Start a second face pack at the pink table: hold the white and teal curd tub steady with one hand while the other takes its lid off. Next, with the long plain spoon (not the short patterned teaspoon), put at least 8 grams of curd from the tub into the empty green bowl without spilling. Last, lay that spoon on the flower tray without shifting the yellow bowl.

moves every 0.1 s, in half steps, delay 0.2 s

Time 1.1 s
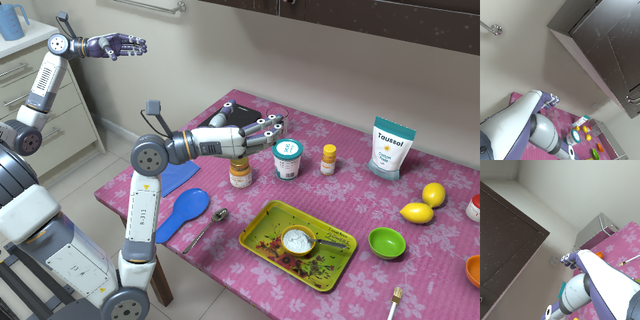C542 R499607400562496578578499438096t515488623i521606624m504606625r487607622l472604602e425681342 L403621516580513441441499420096t515512623i521394624m504394625r487393622l472396602e312669474

hold
R500506500 L500506500
R500520500e499518499 L500520500e500518500
R500536500e500536500 L500536500e500536500
R501548501e500546500 L500548500e500546500
R501546501e497546500 L501546501e499544499
R500540500e501542501 L500540500e501542501
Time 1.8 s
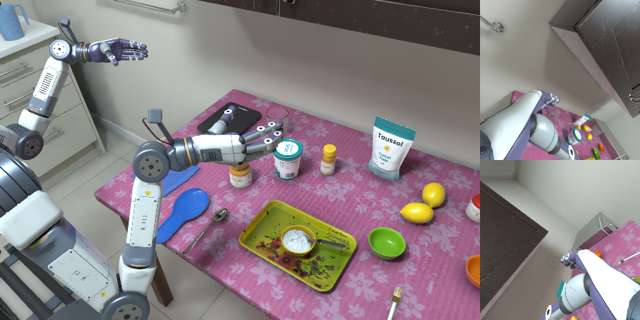C542 R499614400562496578578499438096t515488623i521606624m504606625r487607622l472604602e424687341 L403628516580513441441499420096t515512623i521394624m504394625r487393622l472396602e312675473

R499526499e509532502 L499526499e503532503
Le502514504
hold
L500500500
hold
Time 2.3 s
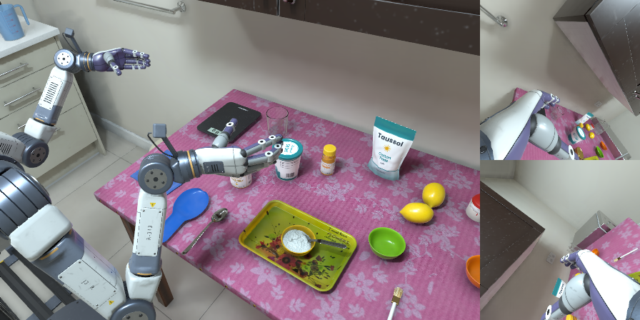C542 R499619401562495578578499438096t515488623i521606624m504606625r487607622l472604602e425693342 L403634516580513441441499420096t515512623i521394624m504394625r487393622l472396602e312681474

hold
hold
B500495500
B500485500
B500473500
B499462499
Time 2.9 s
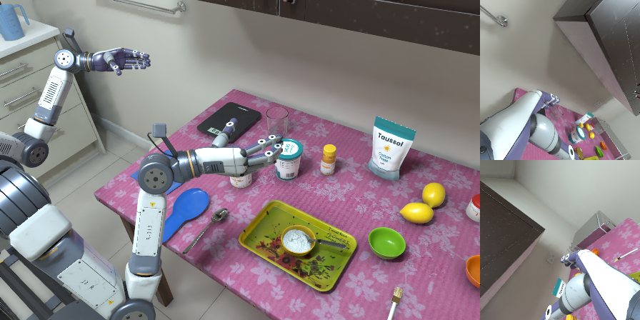C542 R499619400562496578578498438096t515488623i521606624m504606625r487607622l472604602e427693340 L404634516580513441441499420096t515512623i521394624m504394625r487393622l472396602e314681472

B499452499
B500445499
B500440500
B500436500
B499436499
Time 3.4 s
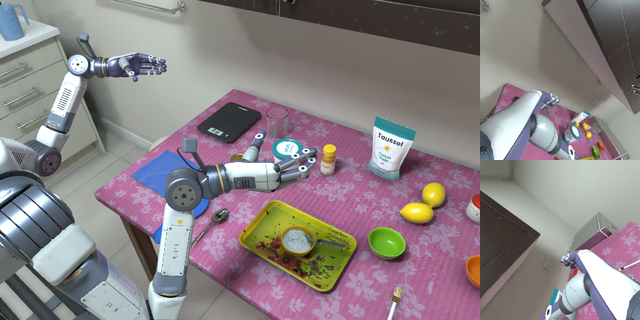C542 R519619384562496578578499438096t515488623i521606624m504606625r487607622l472604602e449693324 L424634501580513441440499420096t515512623i521394624m504394625r487393622l472396602e336681456

B499437499
B500441499
B500447499
B500454499
B500463500
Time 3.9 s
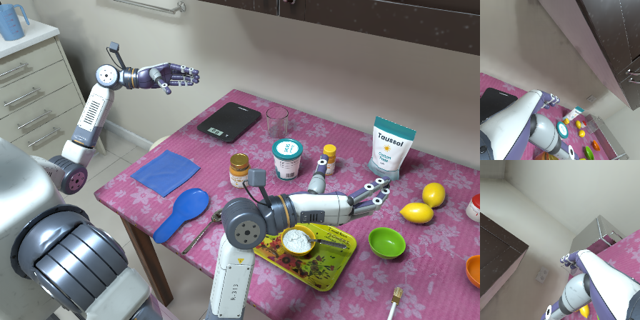C542 R547620363562496578578499438096t515488623i521606624m504606625r487607622l472604602e475693303 L453634479579513441440499420096t515512623i521394624m504394625r487393622l472396602e363681436

B500473500
B500485500
hold
hold
hold
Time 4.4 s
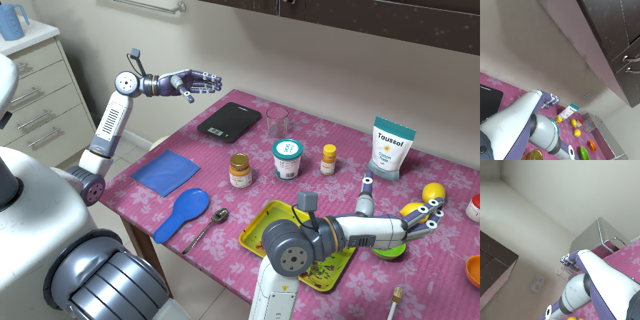C542 R560620353562496578578499438096t515488623i521606624m504606625r487607622l472604602e486693295 L465634470579513441440499420096t515512623i521394624m504394625r487393622l472396602e373681428

hold
hold
hold
hold
hold
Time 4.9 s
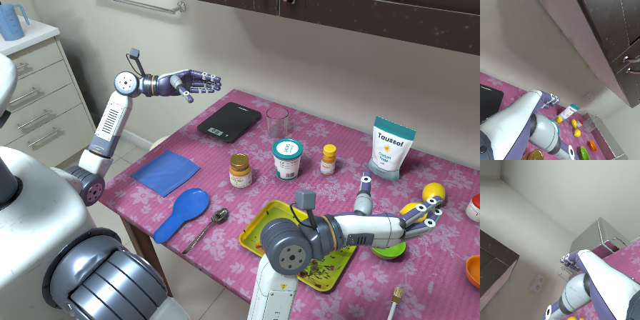C542 R559620354562496578578499437096t515488623i521606624m504606625r487607622l472604602e485693296 L465634470579513441440499420096t515512623i521394624m504394625r487393622l472396602e373681428

hold
hold
Li500499500
Lt500505498i500493497m500497498r500499500
Lt500513493i500485492m500489494r500493496l500497498
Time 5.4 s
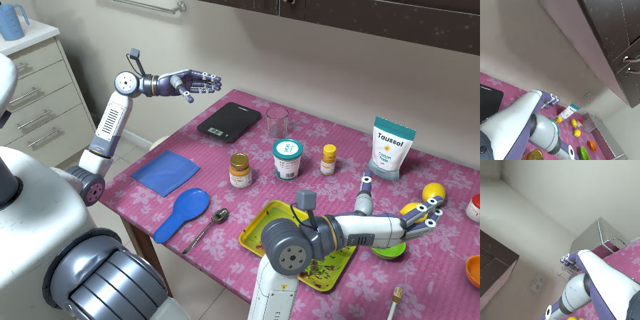C542 R559620354562496578578499437096t515488623i521606624m504606625r487607622l472604602e485693296 L465634470579513441440499420096t515512623i521394624m504394625r487393622l472396602e373681428

Lt501519488i500480487m500483489r500487492l499491494
Lt499519486i500481486m500483488r500484489l498483486
Lt499513489r500484488l498482483
Lt499506494i500494493m500491493
Lt500502497r500493494
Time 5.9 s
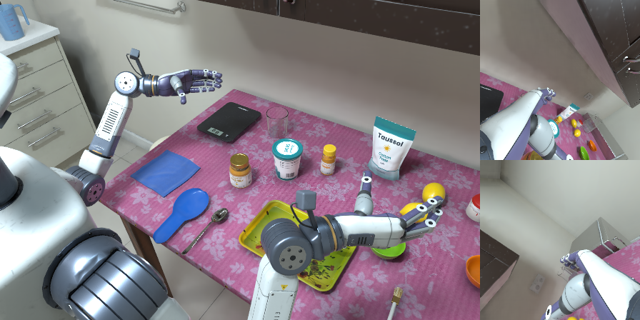C542 R559620354562496578578499437096t515488623i521606624m504606625r487607622l472604602e485693296 L465634470579513441440499420096t515534609i521373610m504375613r487376611l470381590e373681428

hold
R505504507500498500500t500502501i500499500m500499500r500498500l500498501 L508504500503500503500t500494505i500511509m500511508r500505504l502508509
R512516522497494500500t500509502i500496501m500497500 L527516497507498510500t500489510i500508507m500508506l501504505
R523530546494488500500t500503501i500498501m500498500r500498500 L551532495514498521500t500489508i500505502m500503501r500506505l501504504
R533546568492482500500t500499500e506496497 L576548494523496532500t500499501i500504503m500504503r500505504l501504504
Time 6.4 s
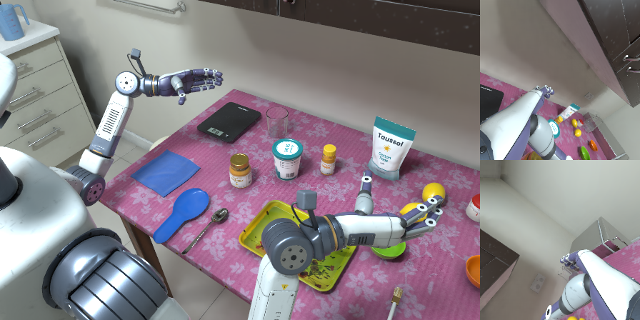C542 R560621356561496579579498439096t515491624i521604625m504605625r488605622l472603603e485693296 L467635470579517441441500420096t515531611i521378614m504377615r487374609l471380590e374681429

R527558582490476502500i500501500e508494491 L593558493530496538500t500501499r500505504
R504566585489472500500e502496483 L601564490531496540500i500501502m500504503
R477566582487468502500e498498476 L601564487530494541500t500499501i500502502m500502502e545456528
R452560576486466501500e499496469 L601562487530494541500t500498502m500501501r500501501e547446532
R439556572485466502500e501492466 L600562489531494540500t500498502e547430538
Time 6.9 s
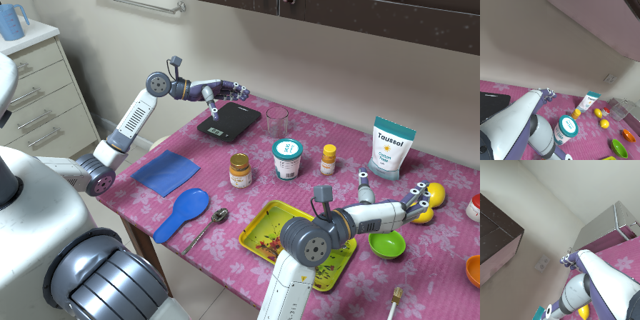C542 R562636376543504590590494458096t515490624i521604625m504604625r488604622l472602603e486693293 L490652468569554452443500418096t515528614i521380616m504381617r487380614l472384594e384673434

R434556572485464502500e510488468 L603566489533494541500t500496502i500503501m500502500e563424528
R442558575485462502500 L594562492530494538500t500499500i500501500m500501500e577434508
R458562584483462501500 L578548493524496530500t500499500m500499500
R471564590483464501500 L554532495516498521500m500499500
R477564590485464502500 L524516498509498511500
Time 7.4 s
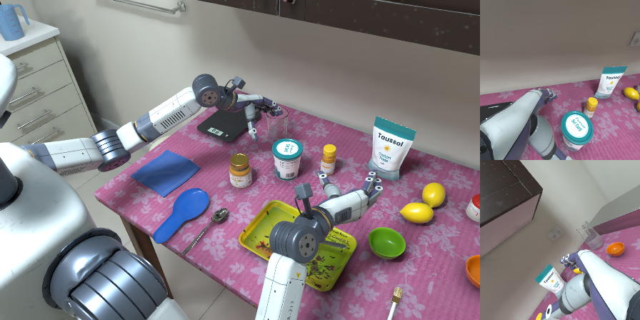C542 R547651397512518598599492489096t515490624i521604625m504604625r488604622l472602603e490689288 L513668466547583472446503416096t515524616i521383617m504382618r487381614l472384594e401657439

R476564592485464502500 Li500499500
R477564593486464501500
R477566593486464501500
R480566593485466502500
R478566594483466501500e567446557
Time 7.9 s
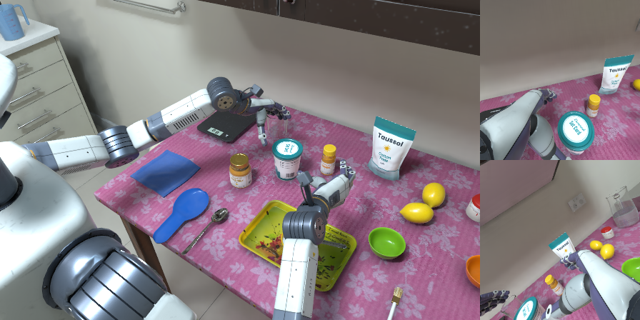C542 R540669421481530593597494522096t515490624i521604625m504604625r488604622l472602603e503682295 L516670466543587476446503416096t515524616i521382617m504382618r487381614l472384594e404655437

R477566596483464501500
R481560586486468501500
R486548569489476500500
R491532546492484500500
R497512521496492499500
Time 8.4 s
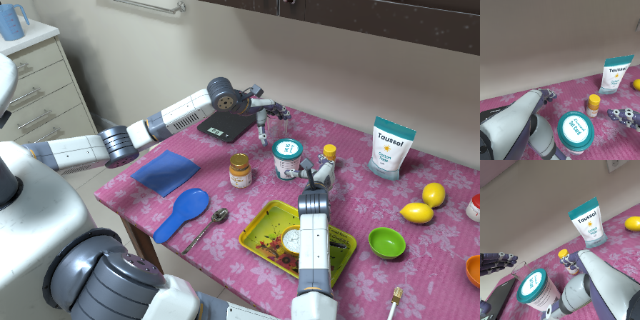C542 R533685443456540580587499548096t515490624i521604625m504604625r488604622l472602603e518668311 L516670466543587476446503416096t515524616i521382617m504382618r487381614l472384594e404655437

hold
hold
hold
R491520516 L510516495
R483540530499500501500 L519534491
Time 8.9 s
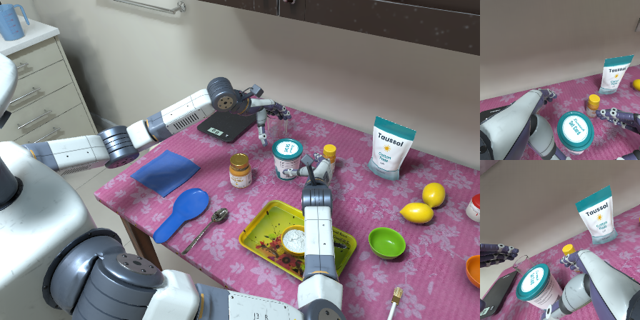C542 R533687445453542578586500552096t515490624i521604625m504604625r488604622l472602603e520666314 L516670466543587476446503416096t515524616i521382617m504382618r487381614l472384594e404655437

R475546542 L523544486
R475536548 L521542489
R471530549 L518542489
R469526548 L517542491500500497500
R475522539 L514534491
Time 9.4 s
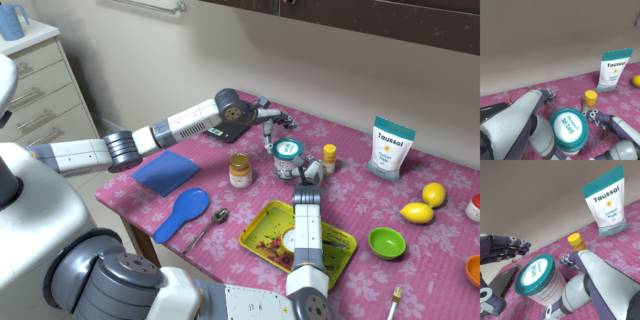C542 R527697456453542577586501552096t515490624i521604625m504604625r488604622l472602603e514671325 L521680463543587475446503416096t515524616i521382617m504382618r487381614l472384594e408657433

R483516530 L510526495
R492508514 L504514498
hold
hold
hold
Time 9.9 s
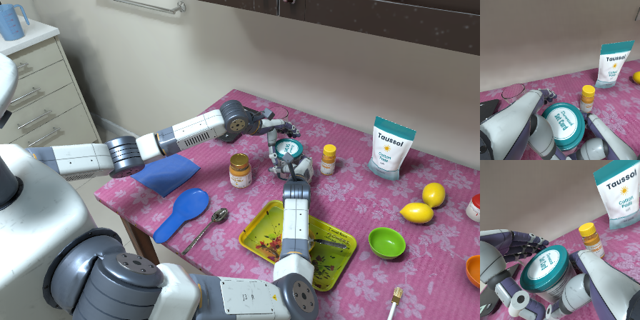C542 R523700462453542578586500552096t515490624i521604625m504604625r488604622l472602603e510673331 L523686462544586475446504416096t515524616i521382617m504382618r487381614l472384594e409659431

Ri500499500
Rt500514501i500499500m500488500r500488500l500493503 Lt500492505i500514507m500512507r500513507l500511508
Ri500501500 Lt500489507
Rt500512500i500501500m500488500r500489500l500495503 Li500513507m500512506r500513506l500511508
Rt500508499m500489500r500490500l500491504 Lt500493503i500509503m500512502r500511502l500509506
Rt500502500i500493502m500499500r500499500l500497501 Lt500486503i500508502m500511501r500512501
Rt500515501i500487503m500497500 Li500497499m500506500r500505500l500507503
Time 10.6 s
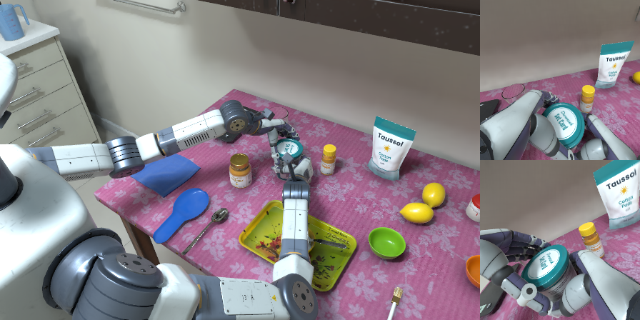C542 R523700462453542578586501552081t515503625i521605625m504593625r488592622l472596606e509673332 L523686462544586475446504416096t515514622i521395624m504394625r488395621l472396602e409659431

Rt501527499i499482503m500495499r500503500 Lt500503499m500505500r500504500l500501501
Rt501530498i500487502m500492499r500499500l500502500 Lt500496501i500509502m500502500r500503500l500503501
Rt501530497i500487501m500489499r500496500l500499501 Lt501484503i500517503m500507500
Lt501470503i499521503m500508500
Lt501470503i499516502m500508500
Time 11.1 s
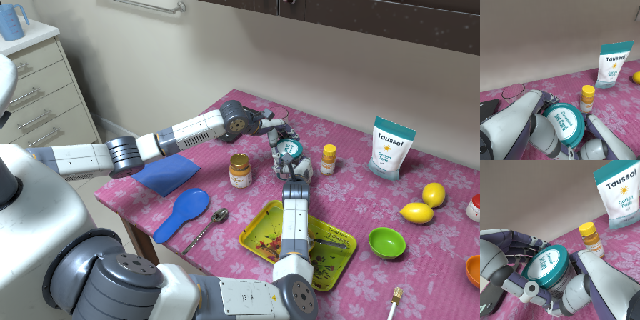C542 R523700462453542577586501552074t515505625i521596627m504592625r487592622l472594607e509673331 L523686462544586475446504416094t515510623i521398625m504402625r488405622l472404606e409658431

Ri500491501r500496500 Lt501467503i499521501m500513499r500505500l501504502
Li500523501
Lt500469503
Li500522502m501512500l500502501
hold
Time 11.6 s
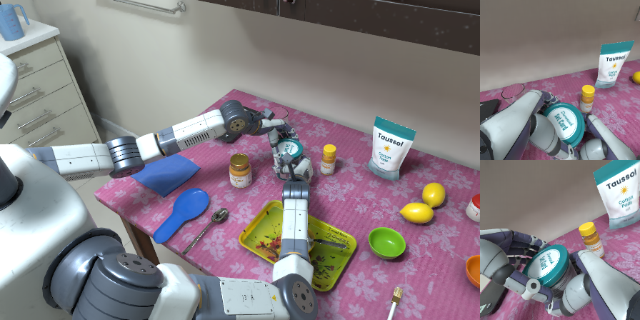C542 R523700462453542578586500552072t515506625i521594626m504592625r487591622l472592608e509673331 L523686462544586475446503416090t515508624i521400624m503405625r488410622l473409608e409658431

L500496500
L500494500
L500490500
R500500500 L500484500t499468503r500503500
L500478500
L499476499
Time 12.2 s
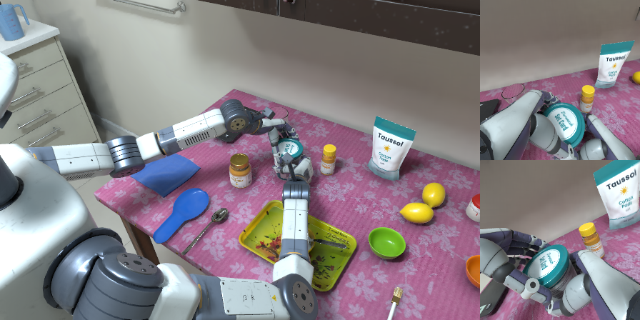C542 R523700462453542578586500551072t515506625i521594626m504592625r487591622l472592608e509673331 L523685462544586475446503416090t514507624i522400624m504405625r487410622l473409609e409658431

L499472499
L500466500
L499470499t503469503i498523502m501507500r501504500
L500476500t502482499m500501500r500498500
L500484500t500521497i500486499m500491500r500492500l500495498
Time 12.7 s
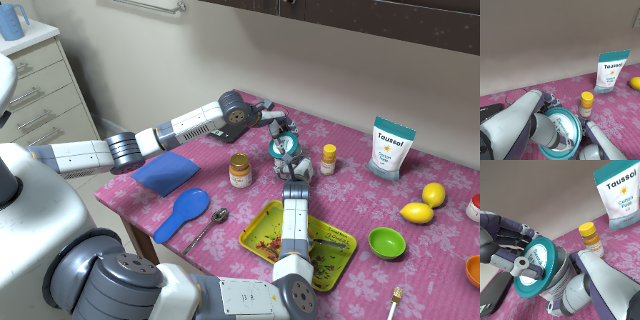C542 R523700462453542578586500551072t515506625i521594626m504592625r487591621l472592608e509673332 L523677462544586475446504416047t515480628i521420627m504415625r488413622l473409609e410656432

Lt500525497
hold
hold
R500500500 L499492501t500505499i500496499m500496500r500497500l500497499
L496484502t500513498i500487498m500485499r500486499l499488494
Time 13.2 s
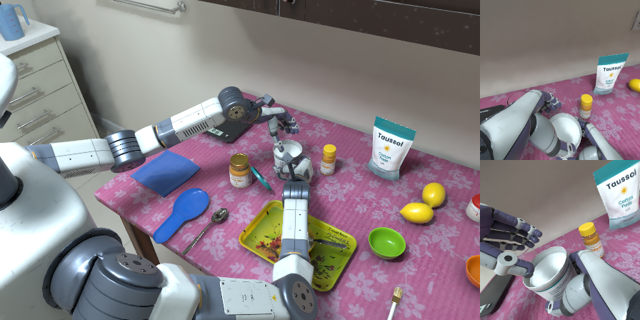C542 R523700462453542578586501551072t515506625i521594626m504592625r487591621l472592608e509673332 L523675462544586475446504416079t515500625i521406626m504406625r488405622l473405607e410655433

L492472503t500519494i500481494m500480496r500481496l499484490
L489468506r500484495
L489464506l500493495
L490466505l500497498
L493470505i500499500
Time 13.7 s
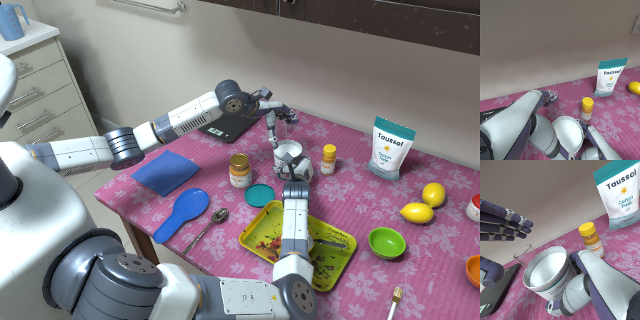C542 R523700462453542578586501551072t515506625i521594626m504592625r487591621l472592608e509673332 L521668463545586476446504416096t515519619i521387620m504386621r487386618l472389597e409653435

L494478503
L496488502
hold
hold
hold
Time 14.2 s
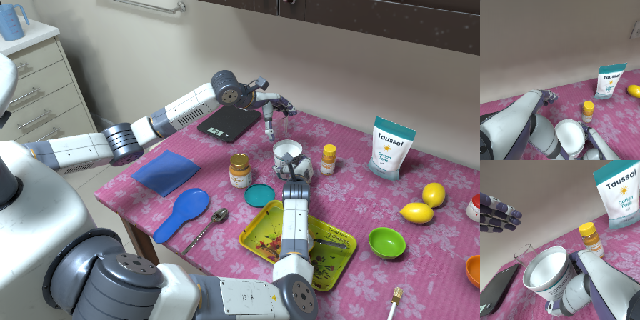C542 R523700462453542578586501551072t515506625i521594626m504592625r487591621l472592608e509673332 L520664464544586475446504416096t515520618i521386620m504386621r487385617l472388597e409651436

Rt500515500i500496501m500494500r500498500 Lt500496503i500505503m500505503r500505503l500505503
Rt501500500i500499500m500499500r500499500
Rt500498500i500502500m500502500r500502500l500502499 Lt500498501i500502501m500501500
Rt500496500i500504500m500504500r500504500l500504498 Lt500492503i500505502m500503501
Rt500488499i500507499m500511500r500513500l500511495 Lt500499500i500501500m500501500
Rt500486498i500508498m500509500r500510500l500509496
Rt500491499i501507498 Lt500502499
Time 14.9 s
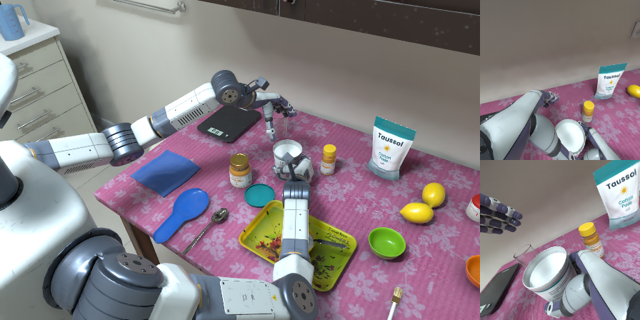C542 R523700462453542578586501552080t515502625i521599626m504595625r487594622l472594607e509673332 L520664464544586475446504416096t515514622i521392623m504390623r487390620l472393600e409651436

Rm500501500
Ri500499500
Ri500495501
Ri500496501
hold
hold
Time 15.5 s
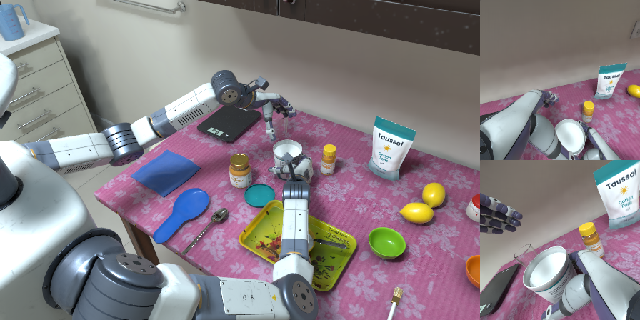C542 R523700462453542578586501552096t515491624i521603625m504603625r487603622l472602603e509673332 L520664464544586475446504416096t515515621i521392622m504391624r487390620l472393600e409652436

hold
L498502496501502501500
L492506488506506505500
R504496493 L485512475509510511500
R511490483 L476518464512514516500
R518482468 L474520457513516518500
R528474455 L473520456516518518500
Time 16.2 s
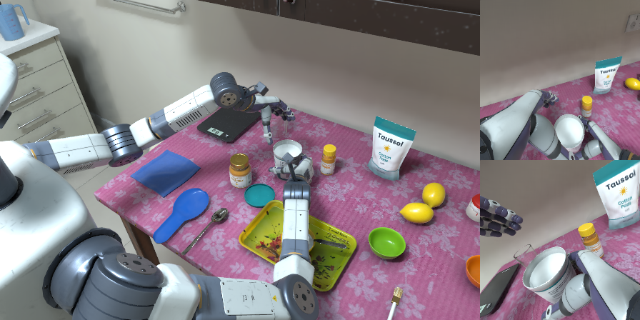C542 R524699461453542578586501552096t515491624i521603625m504603625r487603622l472602603e510673330 L517666459537590478440505420096t515515621i521392622m504391624r487390620l472393600e407653436

R532466448 L471522454516520518500
R532460448 L473522456515520519500
R529454451 L473522456515518519500e490500507
R529450453 L471520454516518521500
R526448456 L471520454516518521500
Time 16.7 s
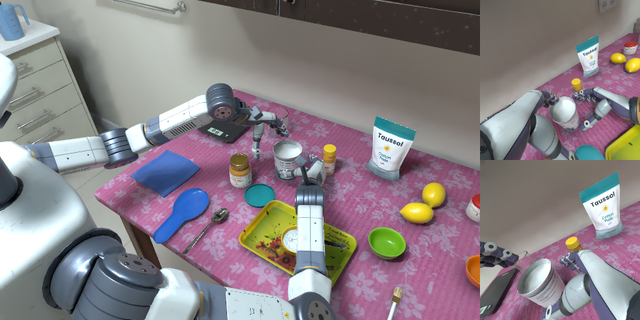C542 R531690448453542578586501551096t515491624i521603625m504603625r487603622l472602603e518668317 L509672448518597487427505432096t515515621i521392622m504391624r487390620l472393600e403655437

R525446458 L474522454515518519500
R523452464 L477520460512516516500
R519462471 L480516468509514514500
R511476483 L488510481507508510500
R504490493 L494504492
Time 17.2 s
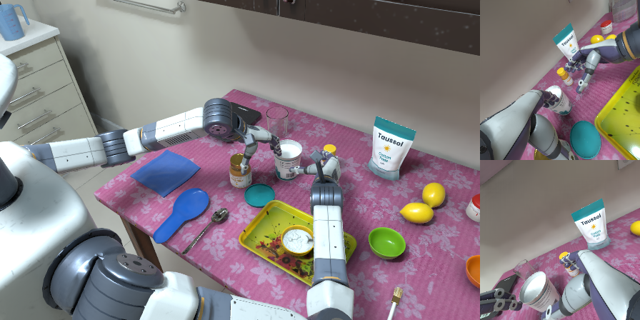C542 R538678438453542578586501551096t515491624i521603625m504603625r487603622l472602603e524660307 L501677438502600499417501444096t515515621i521392622m504391624r487390620l472393600e402656438

hold
hold
L501512501
L500526500
L500544500
L500556500
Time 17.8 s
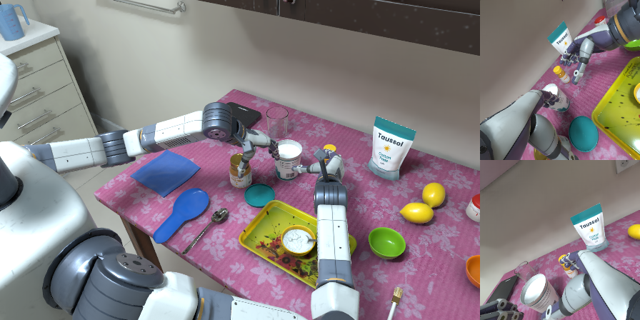C542 R538676437453542578586501552096t515491624i521603625m504603625r487603622l472602603e524659306 L501679437500600500417500444096t515515621i521392622m504391624r487390620l472393600e402657437

L500560500500502500500
L500560500
L500560500
L500562500
L500554500499500499500e490516493
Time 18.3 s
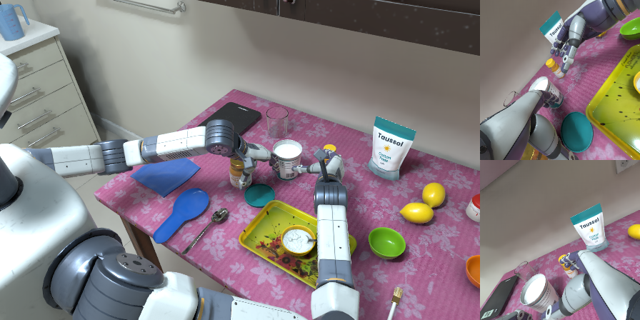C542 R538676437453542578586501552096t515491624i521603625m504603625r487603622l472602603e524660306 L501694437500600500416500445096t515515621i521392622m504391624r487390620l472393600e399664434

L500548500
L499540501
L499532499
L500524500
L500516500
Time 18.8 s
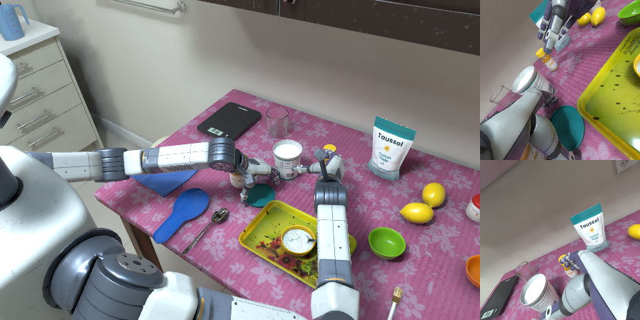C542 R538676437453542578586501552096t515491624i521603625m504603625r487603622l472602603e524660306 L500706437500600500416500445096t515515621i521392622m504391624r487390620l472393600e397668432

L500508500
hold
hold
L500502500t500496502i500504502m500505502r500506502l500504504
L500502500501498501500t500490503i500510503m500511502r500512502l501509506
Lt500490503i500510503r500512501
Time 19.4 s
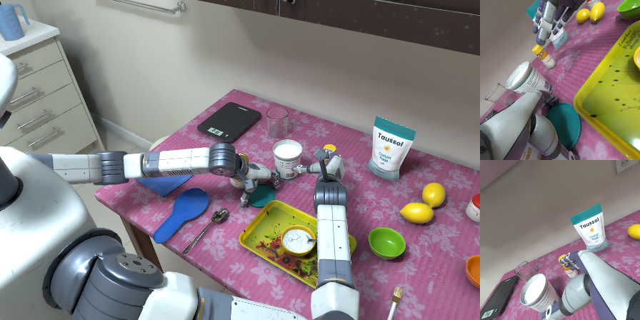C542 R538676437453542578586501552096t515491624i521603625m504603625r487603622l472602603e524660306 L500709437500600500416500445096t515515621i521392622m504391624r487390620l472393600e397669432

Lt500491502i500508502m500510501r500505500
Lt500505498i500502500r500504500l500503501
Lt500504499i500502501m500501501r500503500l500503501
L499502499499500501500t500497501i500505501m500502501
Lt500488503i500508502m500504501
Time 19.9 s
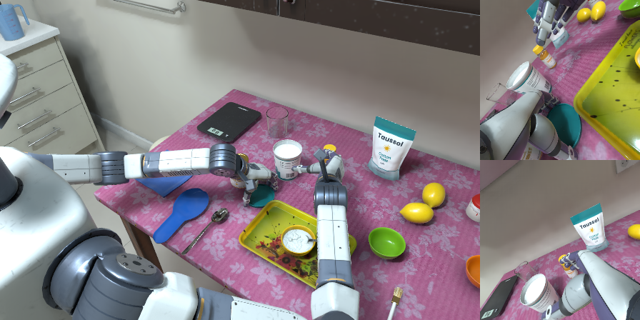C542 R538676437453542578586501552096t515491624i521603625m504603625r487603622l472602603e524660306 L501709437500600501417501444094t515510623i521401625m504400625r488403622l473403606e397668432

Lt500486503i500508501m500505500r500501500
Lt500485503i500512500m500510500r500505500l500503502
L500502500t500485503r500503500l500504502
Lt500484503i499512500l500504502
Li499510501m500506500r500503500
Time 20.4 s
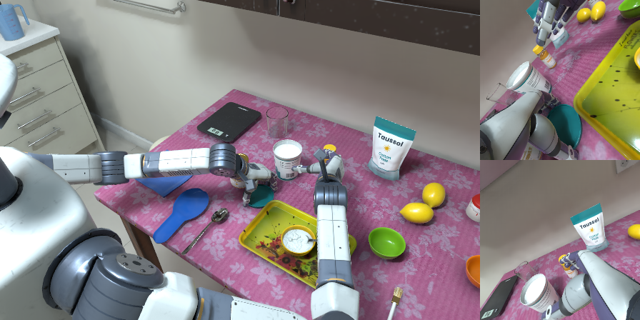C542 R538676437453542578586501552096t515491624i521603625m504603625r487603622l472602603e524660306 L500709437500600500417500444090t515509624i521404626m504402625r487406621l472405607e397668432

hold
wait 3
L499498501
L499490501
L499478501
L499466501
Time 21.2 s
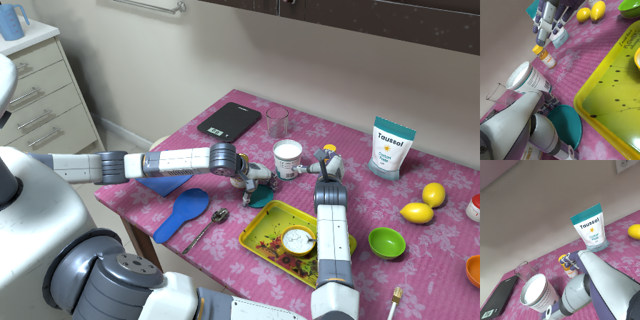C542 R538676437453542578586501552096t515491624i521603625m504603625r487603622l472602603e524660306 L500709437499600500417500444090t515509624i521405625m504403625r487407621l473409608e397668432

L499454501
L501446501
L501442501
L500440500
L500438500e511470515
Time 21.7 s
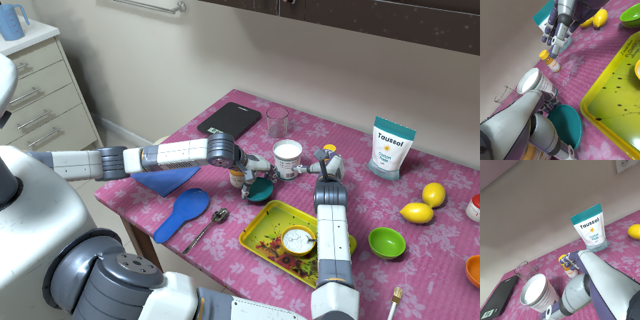C542 R538676437453542578586501552096t515491624i521603625m504603625r487603622l472602603e524660306 L500698437500600500417500444090t515509624i521405625m504403625r487407621l473409608e399664434

L501440499e511468515
L501446501
L500458500
L500474500
hold
